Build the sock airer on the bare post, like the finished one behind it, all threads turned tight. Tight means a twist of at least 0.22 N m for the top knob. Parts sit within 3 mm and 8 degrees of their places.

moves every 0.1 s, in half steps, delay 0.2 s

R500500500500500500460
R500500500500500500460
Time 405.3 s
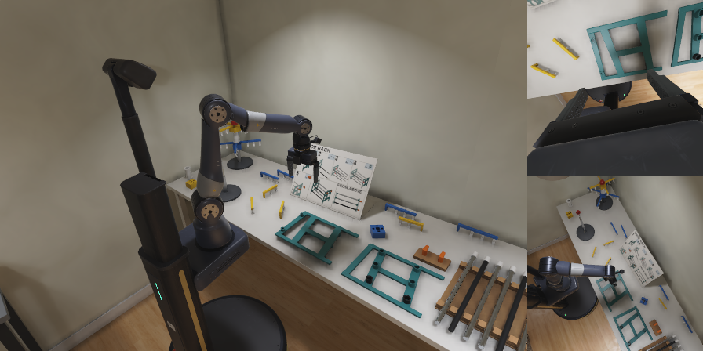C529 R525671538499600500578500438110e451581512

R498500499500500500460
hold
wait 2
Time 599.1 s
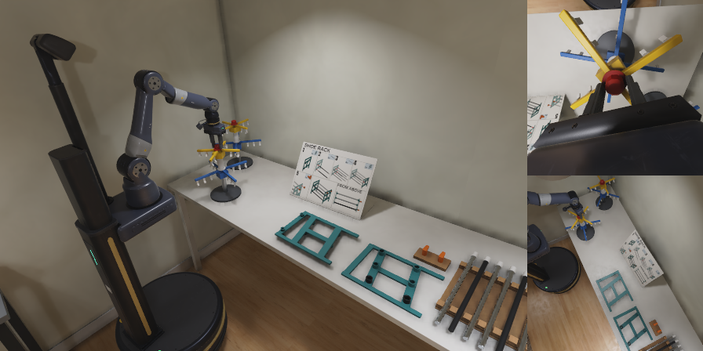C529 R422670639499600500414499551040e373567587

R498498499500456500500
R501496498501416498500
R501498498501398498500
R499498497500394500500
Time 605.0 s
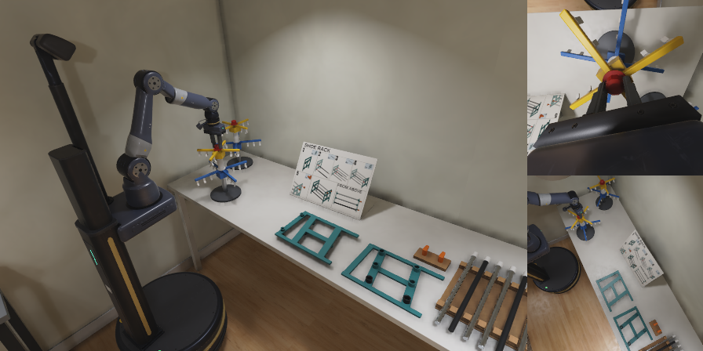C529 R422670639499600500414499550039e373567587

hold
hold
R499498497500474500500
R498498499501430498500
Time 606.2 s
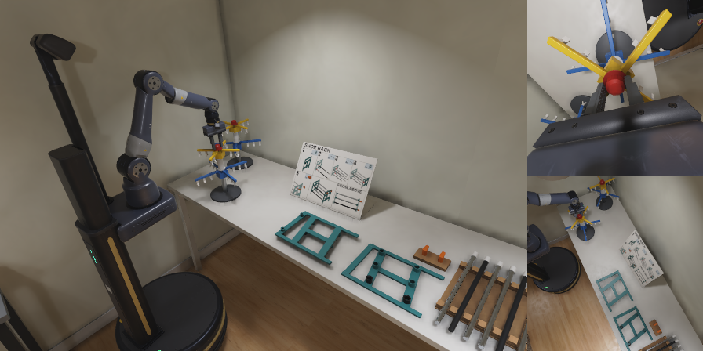C529 R421670639499600500425500433031e372567587

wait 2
R503500499500512500500
R503500499500536500500
R500500500500554500500
R500500500501560498500
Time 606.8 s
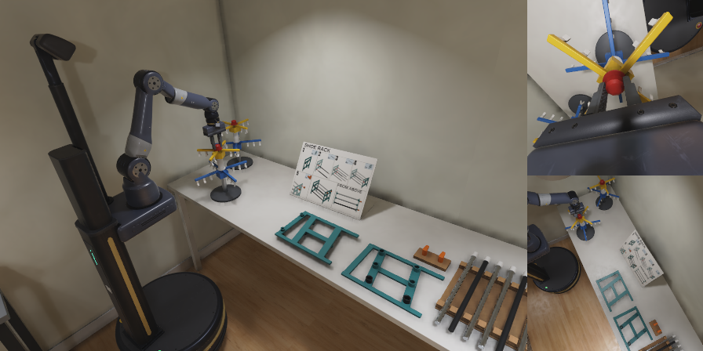C529 R421670639499600500422499438031e373567587

R500498500501560498500
R501498498500560500500
R501498498500562500500
R501498498502562501500
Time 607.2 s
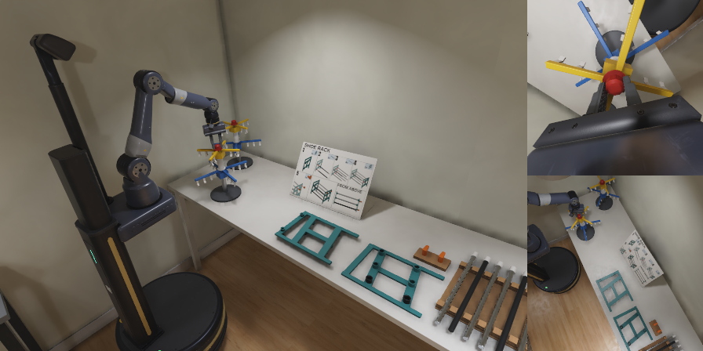C529 R421670639500600500403500476031e372567587

R500498500502546501500
R501500498500524500500
R501500498500510500500
hold
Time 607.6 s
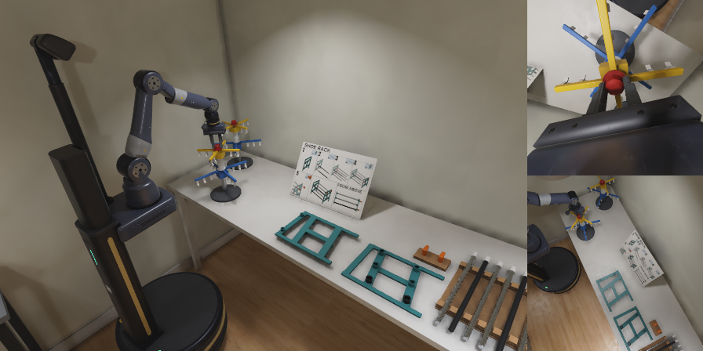C529 R421670639499600500401499511031e373567587

hold
hold
R501500498500526500500
R501500498500550500500
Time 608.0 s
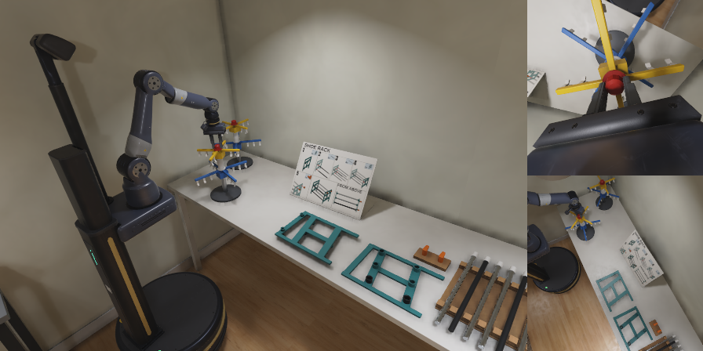C529 R421670639499600500401499513031e373567587

R500498500500558500500
R500498500500554500500
R501498498500534500500
hold
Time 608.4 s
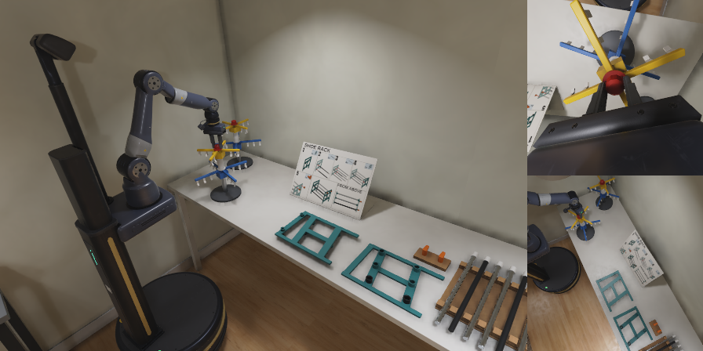C529 R421670639499600500410499544032e373567587

hold
hold
hold
R499498497500502500515
hold
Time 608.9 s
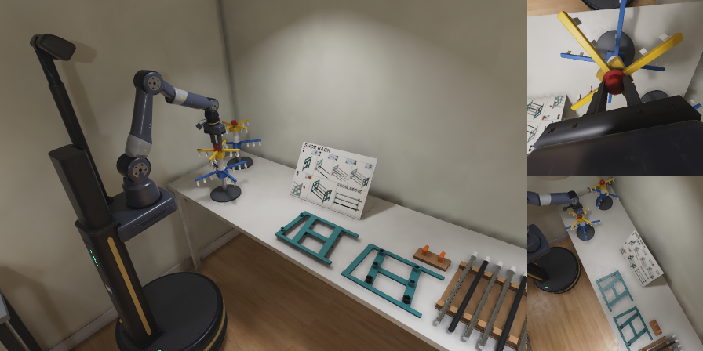C529 R422670639500600500415500552031e373567587

hold
hold
R501490498500500500514
R501472498
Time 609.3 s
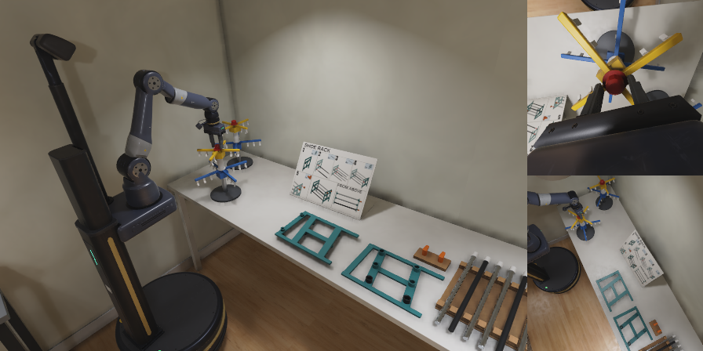C529 R421670639500600500415500553046e372566587

R497448497
R491426490
R477424475
R461438454
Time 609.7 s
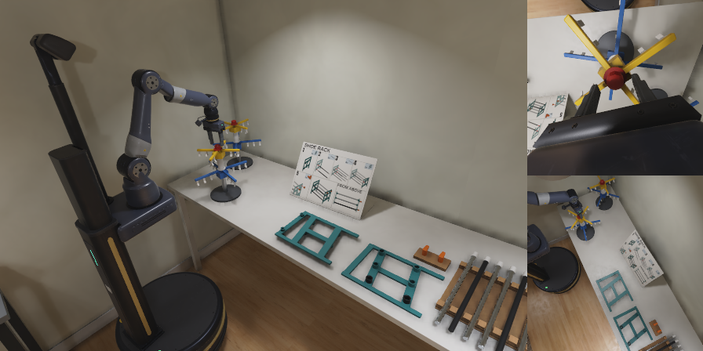C529 R421662639500600500415500553060e369564583

R449458441
R441472434
R449482441
R462488457
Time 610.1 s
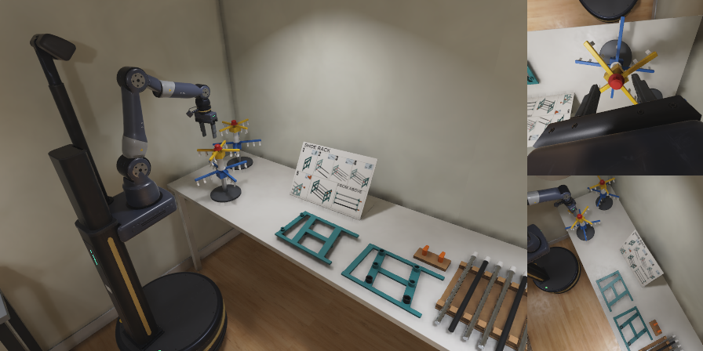C529 R412650629500600500415500553060e357558570

R478494473
hold
R499500497
hold
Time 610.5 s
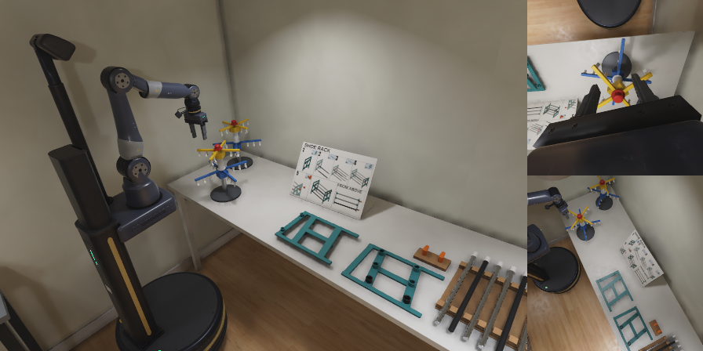C529 R404648620500600500415500553060e351557563

hold
hold
hold
hold
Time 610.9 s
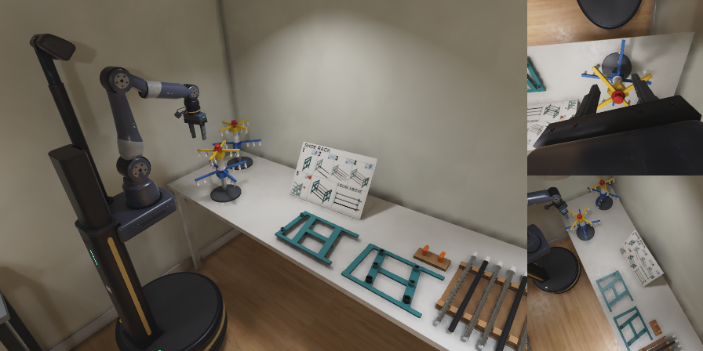C529 R404648620500600500415500553060e351557564

hold
hold
hold
hold
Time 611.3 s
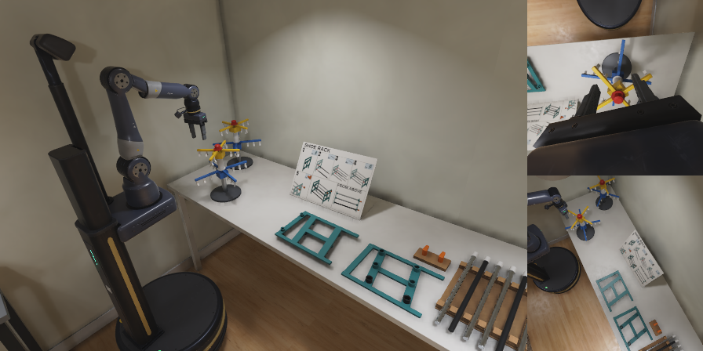C529 R404648620500600500415500553060e351557564

hold
hold
hold
hold
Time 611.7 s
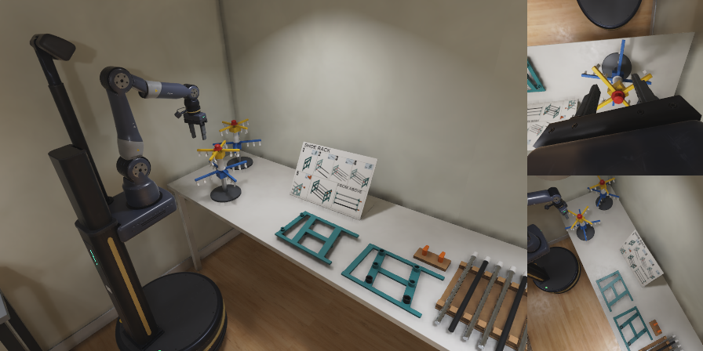C529 R404648620500600500415500553060e351557564

done
